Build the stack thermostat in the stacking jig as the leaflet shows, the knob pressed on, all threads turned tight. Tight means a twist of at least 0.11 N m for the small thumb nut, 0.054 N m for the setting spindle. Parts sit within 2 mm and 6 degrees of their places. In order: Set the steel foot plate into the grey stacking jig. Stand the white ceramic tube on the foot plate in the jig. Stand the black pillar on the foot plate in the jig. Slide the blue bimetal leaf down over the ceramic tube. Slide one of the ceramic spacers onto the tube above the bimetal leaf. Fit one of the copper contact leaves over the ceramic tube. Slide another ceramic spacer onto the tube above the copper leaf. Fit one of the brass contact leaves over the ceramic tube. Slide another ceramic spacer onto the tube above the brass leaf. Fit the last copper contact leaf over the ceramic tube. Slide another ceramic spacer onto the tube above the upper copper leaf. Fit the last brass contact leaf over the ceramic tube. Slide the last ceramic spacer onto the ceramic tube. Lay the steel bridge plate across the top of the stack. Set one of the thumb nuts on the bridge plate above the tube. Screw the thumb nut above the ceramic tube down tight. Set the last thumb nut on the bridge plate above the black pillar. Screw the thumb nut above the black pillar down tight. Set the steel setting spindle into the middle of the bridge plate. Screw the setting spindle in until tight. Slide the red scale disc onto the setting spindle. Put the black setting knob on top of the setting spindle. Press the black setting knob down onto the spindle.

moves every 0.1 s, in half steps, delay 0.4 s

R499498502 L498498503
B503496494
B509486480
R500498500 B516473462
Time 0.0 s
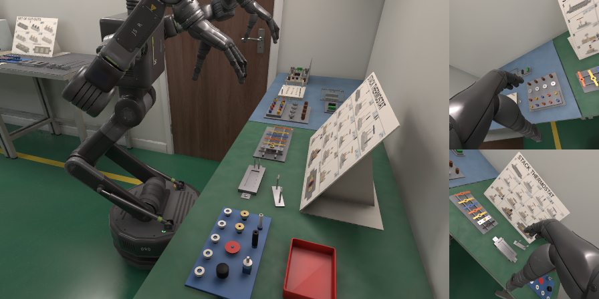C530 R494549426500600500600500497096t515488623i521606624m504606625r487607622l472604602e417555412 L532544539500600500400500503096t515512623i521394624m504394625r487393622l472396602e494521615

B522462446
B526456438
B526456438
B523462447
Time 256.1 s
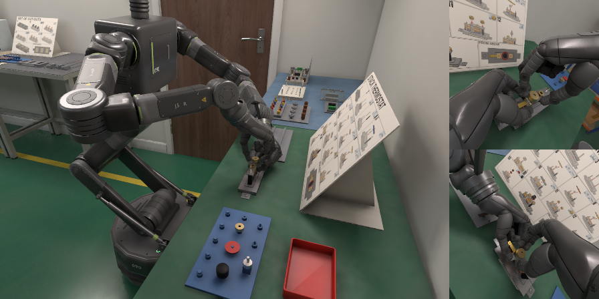C530 R521605421499600499595501532023t514527624i524565625m506565625r490539563l478540557e426559387 L522614421446547430421500561005t515468624i515439625m507456565r490458557l479459552e510582545

R498500503t500500499i500495500m500495500
R499500502500516500500t500499500i500495500m500499500
R499500502499548502500i499494500
R497500500499580502500t500505499i499499499m500498499
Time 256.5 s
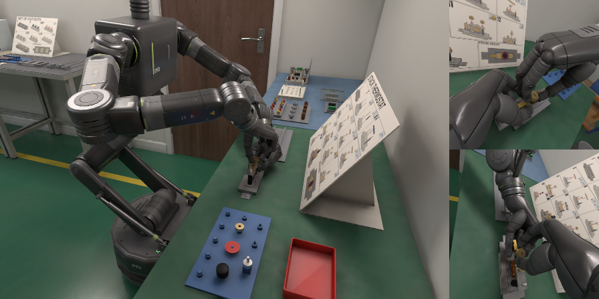C530 R522605420500600500577500564015t515531625i524561625m506561625r490540566l479539559e429561388 L522614421446547430421500561005t515468624i515439625m507456565r490458557l479459552e510582545

R498498503498594499500t501507499i499499499m500497499r500500498l500501498
R499498502500598497500t501507498m500496498r500500497l500500497
R500498503500602500500i499497498m500495498r500500497
R500498503500610500500t501507498i499496498r500500497l501500497
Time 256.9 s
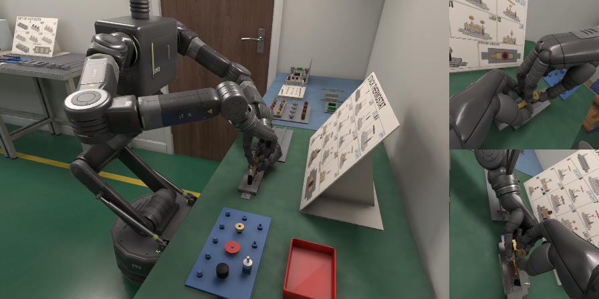C530 R522606420499600500587501549014t515529625i524557626m506560625r490540566l479539559e428560388 L522614421446547430421500561005t515468624i515439625m507456565r490458557l479459552e510582545

R500496503500616500500i499496499r500500497
R500496503500618500500
R500496503500590500500t501503499i500498499m500498499r500500499
R499496504498550499500t500499500i500500499m499500500r500500502l500500501
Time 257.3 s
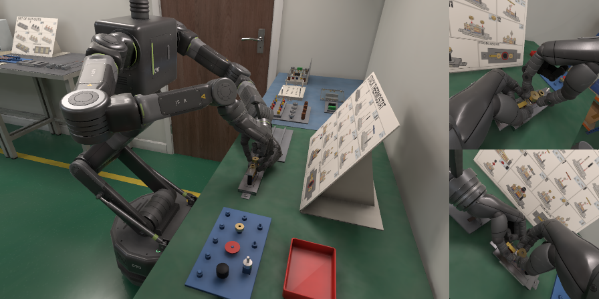C530 R521606420499600500597501477012t515532624i524558625m507560625r490540562l479539556e429561388 L522614421446547430421500561005t515468624i515439625m507456565r490458557l479459552e510582545

Ri500501500m500501500
Rt500499500i500502500m500502500
Rt500498500i500503500m500502500
Rt500496500i500503500m500503500
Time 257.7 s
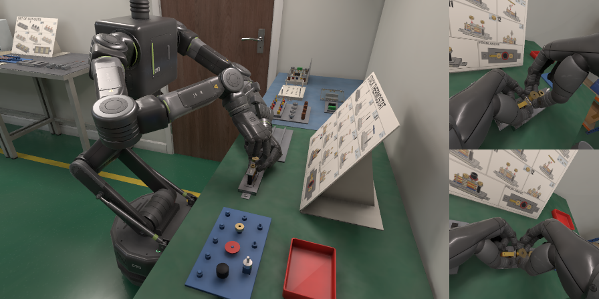C530 R522606420500600501568500426014t514531624i524558625m507560625r490540561l479539555e440566393 L522614421446547430421500561006t515468624i515439625m507456565r490458557l479459552e510582545

Rt500498500i500503500
Ri500503500m500503500r500500501l500500501
Rt501501500i500503500r500500502l500500502
hold
